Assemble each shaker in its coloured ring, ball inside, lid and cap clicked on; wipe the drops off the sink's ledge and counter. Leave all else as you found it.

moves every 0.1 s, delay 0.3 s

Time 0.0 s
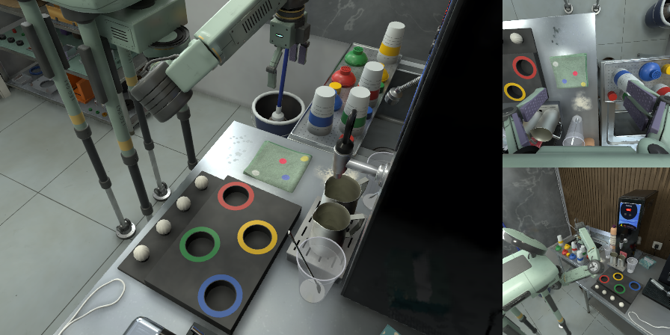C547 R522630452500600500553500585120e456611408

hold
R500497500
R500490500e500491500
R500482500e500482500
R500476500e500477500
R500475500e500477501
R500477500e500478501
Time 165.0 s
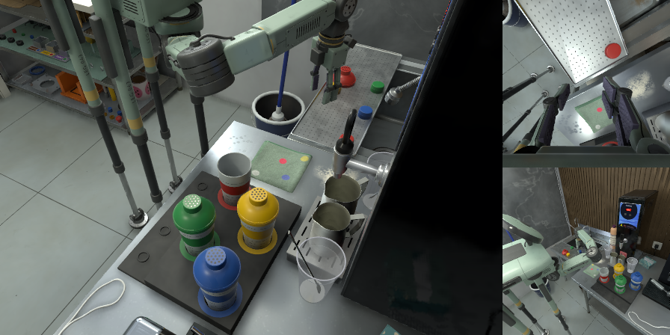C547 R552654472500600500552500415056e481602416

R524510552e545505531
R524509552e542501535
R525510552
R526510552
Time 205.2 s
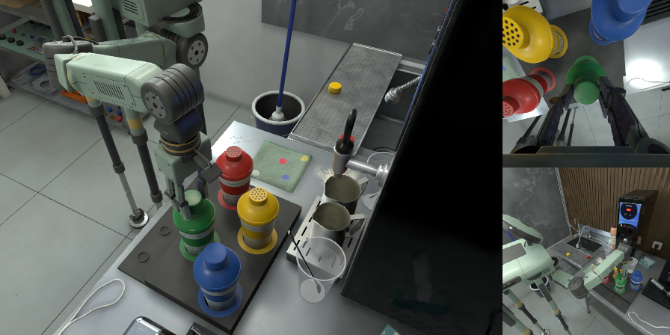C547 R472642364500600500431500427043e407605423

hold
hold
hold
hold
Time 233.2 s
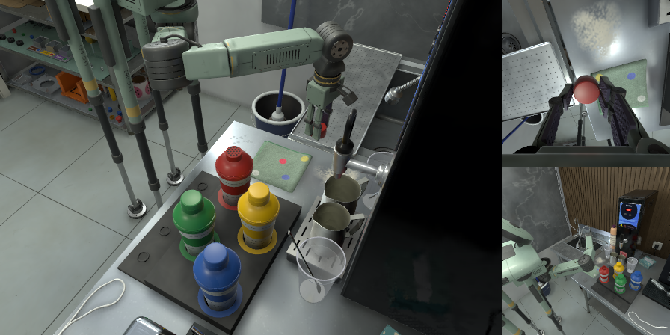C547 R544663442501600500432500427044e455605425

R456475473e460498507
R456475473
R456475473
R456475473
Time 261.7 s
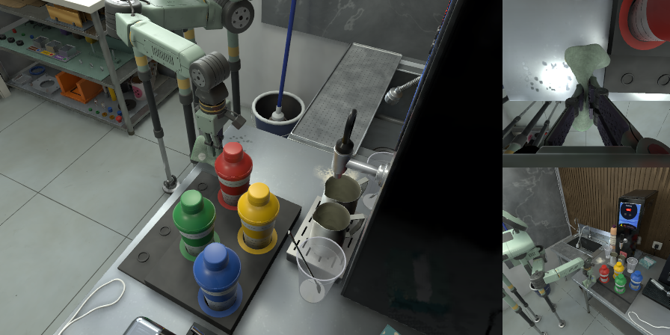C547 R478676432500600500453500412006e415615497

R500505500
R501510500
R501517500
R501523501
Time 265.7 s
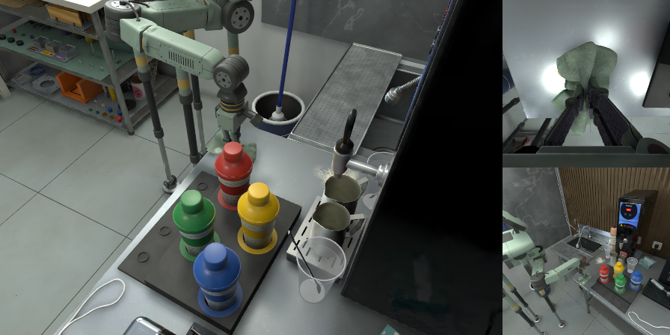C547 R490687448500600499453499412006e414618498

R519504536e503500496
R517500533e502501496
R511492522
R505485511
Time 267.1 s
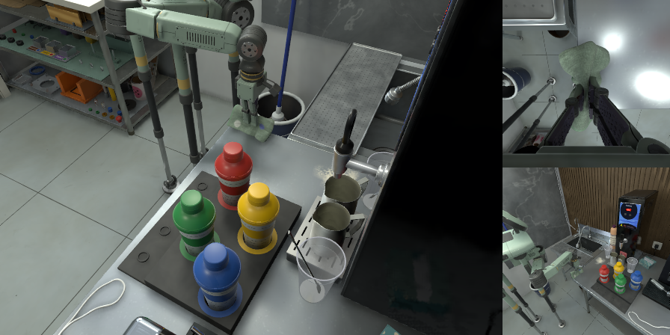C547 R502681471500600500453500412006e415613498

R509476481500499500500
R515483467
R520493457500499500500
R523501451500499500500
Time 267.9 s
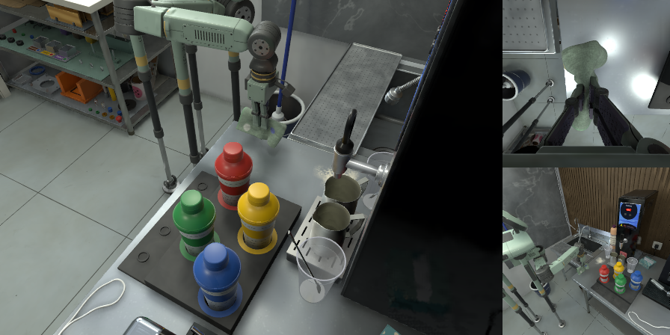C547 R510671453500600500454500411006e426609487

R510520477
R506524486499499500500
R503525493
R501521497
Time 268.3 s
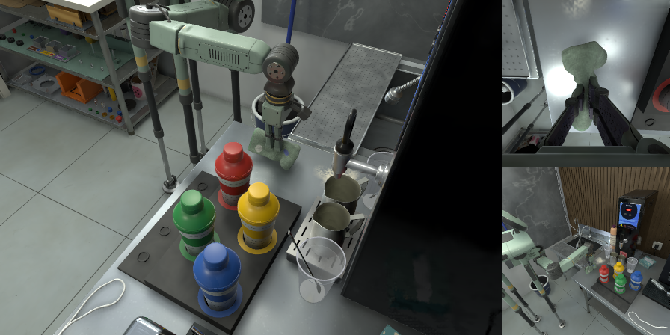C547 R518675437500600501455501411006e438612477

R500514499
hold
hold
R500501500
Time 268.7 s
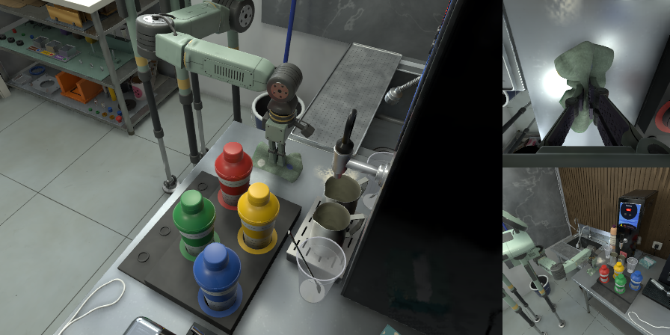C547 R520684432499600501456500410006e440617474

hold
R500501500500500500524
hold
hold
R500501500
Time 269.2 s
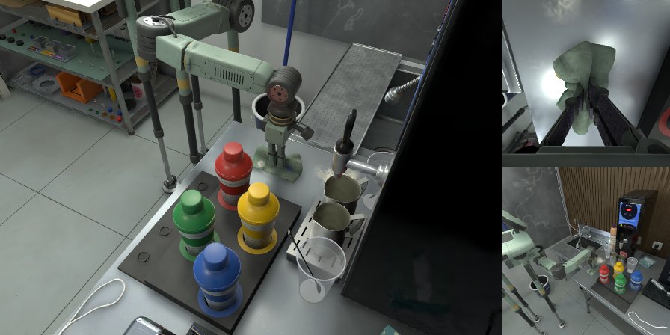C547 R520686432500600500456500410006e440618474

hold
hold
R500500500500500500520
hold
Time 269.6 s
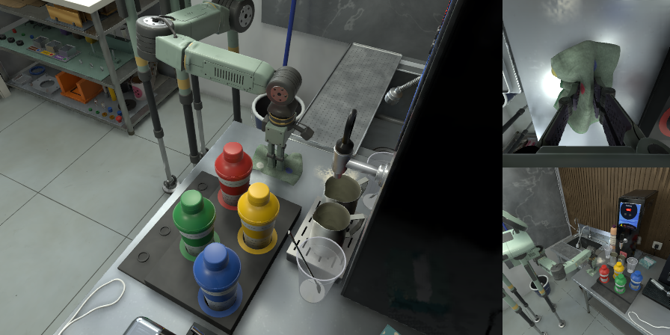C547 R520686432500600500456500410026e440618474

hold
hold
hold
hold
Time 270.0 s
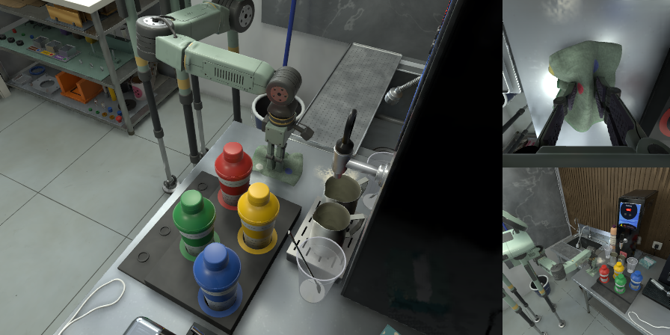C547 R520686433500600500456500410037e440618474

R500500500500500500520
hold
hold
hold
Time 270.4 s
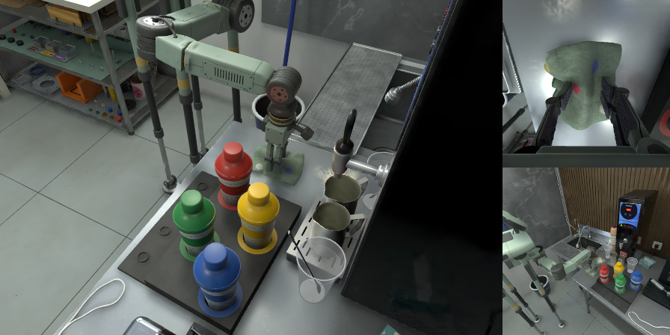C547 R520686433500600500456500410050e440618474

hold
hold
R500500500500500500510
hold
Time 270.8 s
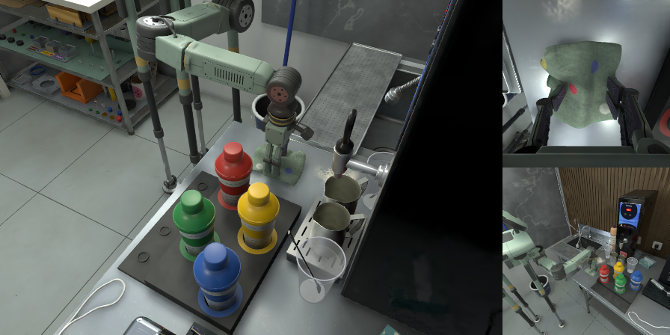C547 R520686433500600500456500410070e440618474

hold
hold
hold
R500495500
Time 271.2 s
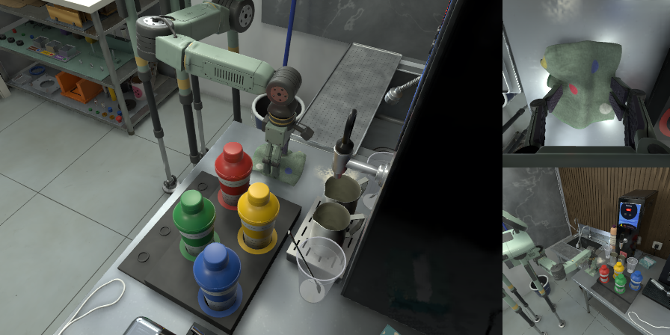C547 R520686433500600500456500410080e440618474

R500489500
R498479501
R495471503
R489466506
R483466509
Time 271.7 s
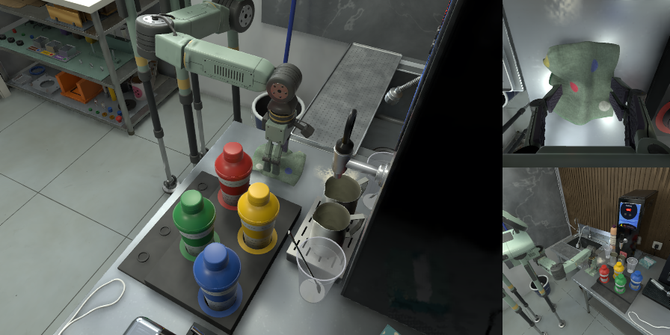C547 R520683433500600500456500410080e440617474

R475466514
R468467518500500500500
R463469520
R462471521
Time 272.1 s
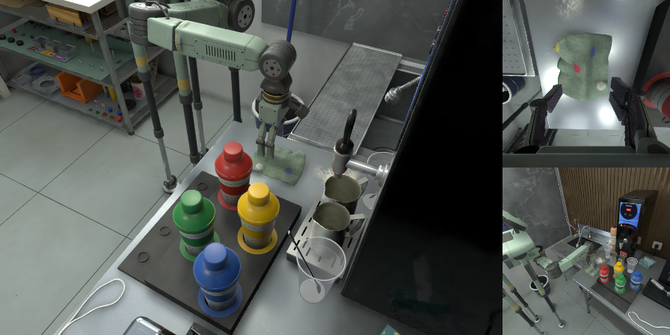C547 R514669435500600500456500410080e436610479

R470478517
R481486511
R491494505
hold
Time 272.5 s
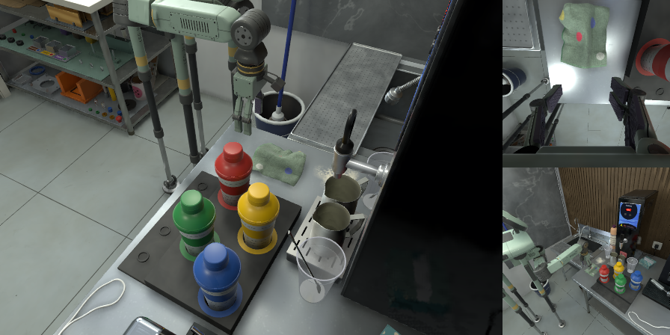C547 R499656444500600499456499410080e424605491

R499500500
hold
hold
hold
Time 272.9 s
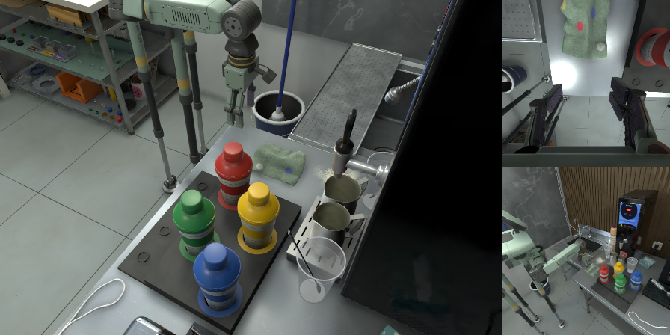C547 R496654446500600500456500410080e421604496

hold
hold
hold
hold
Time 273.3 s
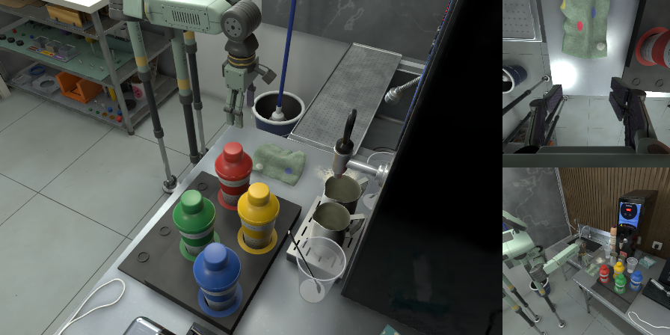C547 R495654446500600500456500410080e421604496

hold
hold
hold
hold
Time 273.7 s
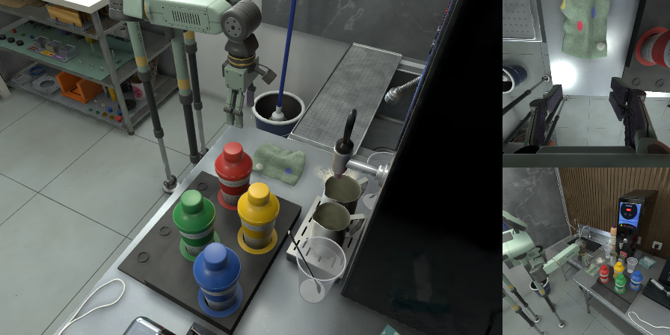C547 R495654446500600500456500410080e421604496

done
